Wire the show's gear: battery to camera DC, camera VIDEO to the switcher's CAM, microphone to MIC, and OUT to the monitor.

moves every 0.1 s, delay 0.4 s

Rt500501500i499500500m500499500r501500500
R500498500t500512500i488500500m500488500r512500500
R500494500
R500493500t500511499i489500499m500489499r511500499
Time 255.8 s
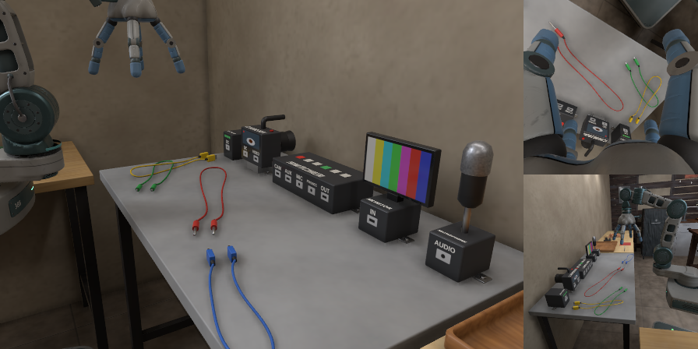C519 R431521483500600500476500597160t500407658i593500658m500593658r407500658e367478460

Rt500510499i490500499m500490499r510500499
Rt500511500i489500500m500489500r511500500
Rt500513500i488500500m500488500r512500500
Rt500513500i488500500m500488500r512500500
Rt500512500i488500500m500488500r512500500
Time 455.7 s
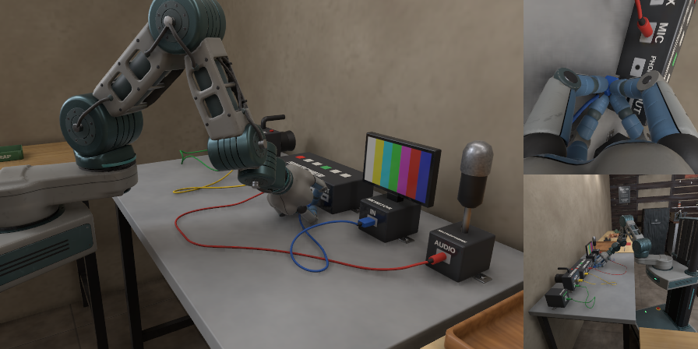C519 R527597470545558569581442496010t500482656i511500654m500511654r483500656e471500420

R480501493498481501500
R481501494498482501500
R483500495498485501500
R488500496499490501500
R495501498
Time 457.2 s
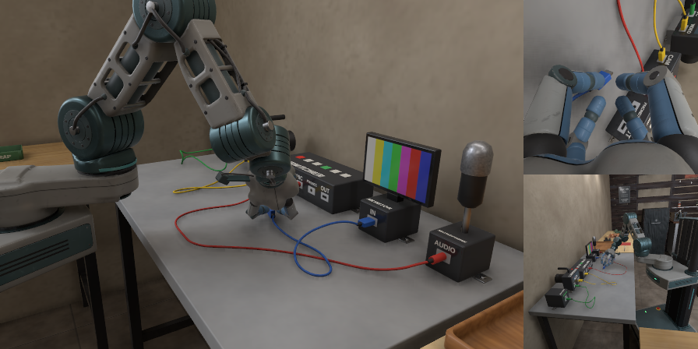C519 R508591462505565576573446542031t500475657i524500657m500524657r475500657e467494413

R502498499499500500500
hold
hold
R495503504499496494500
R491506508499492489500
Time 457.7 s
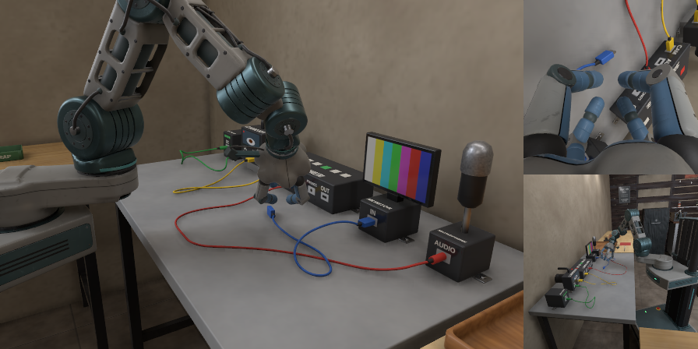C519 R512583454504576565574454549034t500473658i527500657m500526658r473500658e461488418

R488506510500491486500
R488505509500491486500
R489505509499491486500
R489505510499491486500
R489506510499491487500
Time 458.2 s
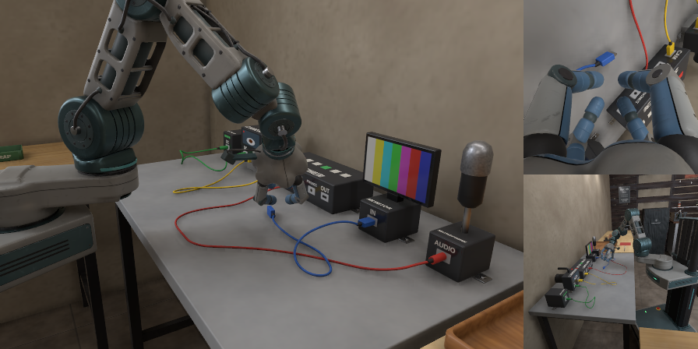C519 R510584456507576564567449554033t500474658i527500657m500526658r473500658e459487419

R488508509499491487500
R487513510499491486500
R488516510500491487500
R492515507500494492500
R497512502
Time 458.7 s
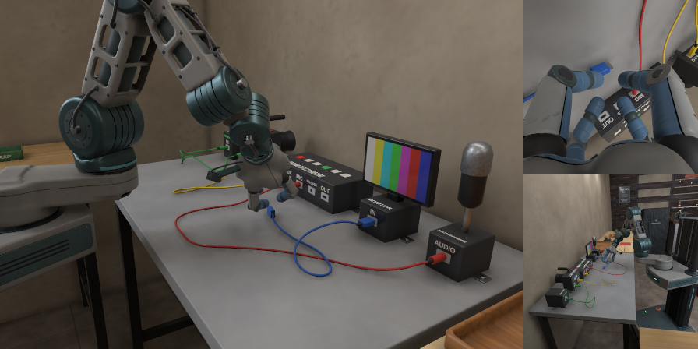C519 R505587461515574566542435563033t500474658i527500657m500526658r473500658e455485422

R499508500
R501505500
R504504500501499501500
R508503501503498503500
R510503502503498506500
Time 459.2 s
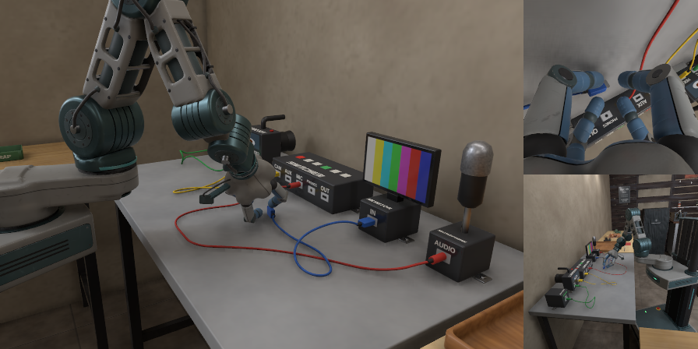C519 R500594465520571568522429567033t500474658i527500657m500526658r473500658e458487420

R509503503503498508500r495500503
R507504502502498510500r494500503
R507504501501498512500r496500502
R507503501501499514500
R507503502501499516500
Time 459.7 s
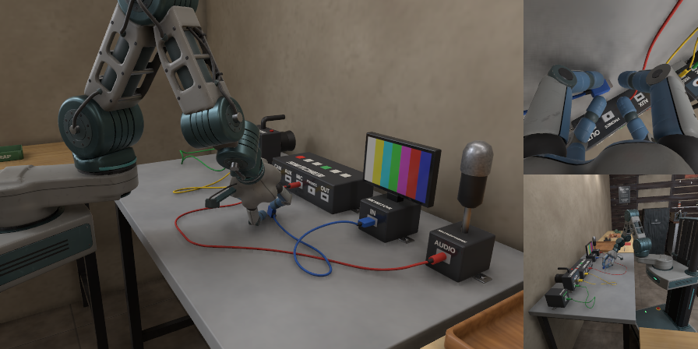C519 R503595465517569571522428565033t500474658i527500657m500526658r478500656e462490418

R508502501501499516500r502500499
R509502501501499515500
R508502501501499515500t500499500
R507502501501499514500
R505503501502500512500
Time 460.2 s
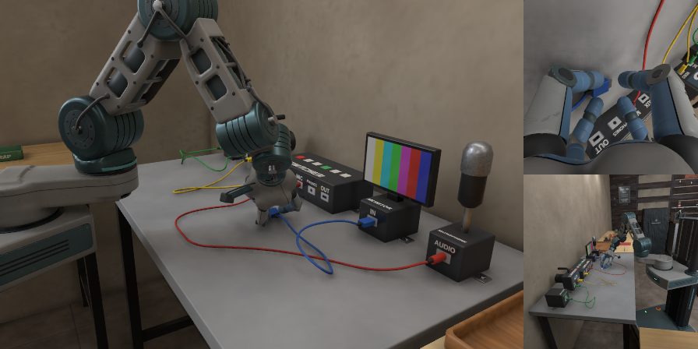C519 R506596466499569572536433565033t500474658i527500657m500526658r471500659e470496417

R504503500502500510500i495500500m500494500
R503503500i489500500m500489500
R502504500501500502500i489500500m500492500
Ri496500500m500494499
Rm500499499
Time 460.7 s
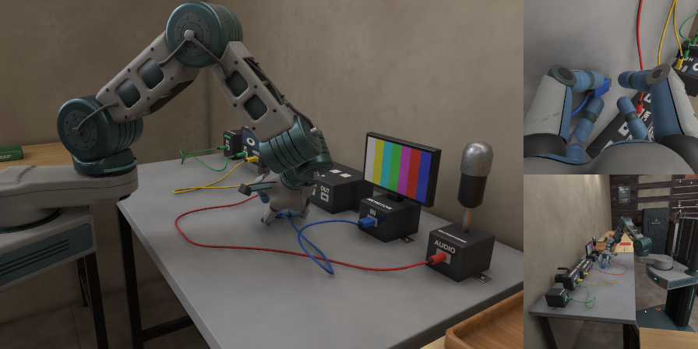C519 R509597466480565573551443564032t500474657i527500657m500526658r473500658e480506415

R500503500t500504498i494500496m500492496r507500497
Rt500509496i486500492m500486492r514500494
Rt500512495i482500490m500482490r518500492
Ri487500493m500487493
Rt500510496
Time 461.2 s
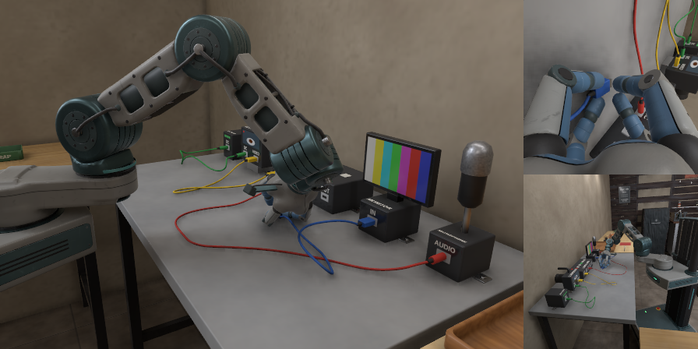C519 R510597466476563574554445564022t500475657i518500657m500517657r475500657e482510413

Rt500512494i487500492m500487492r520500490
R501498500t500514493i484500490m500484489r523500488
R501493500t500515493i483500490
R501483499t500512495i487500492m500487492r520500490
R500477497t500507498i494500497m500494497r513500495
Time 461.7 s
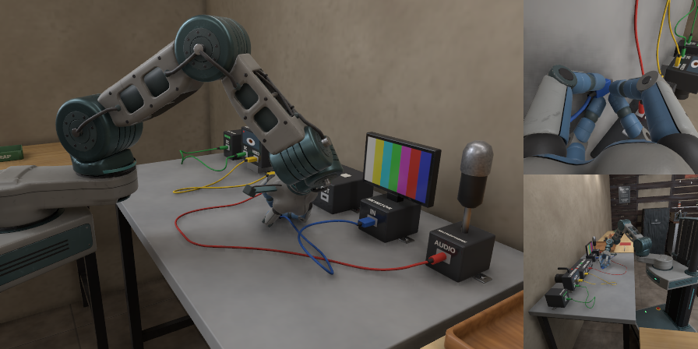C519 R510597466476563574554445564013t500477656i510500653m500509653r477500656e482510413

R500483497t500505499i497500499m500497499r510500496
Rt500506498
Ri496500498
hold
hold
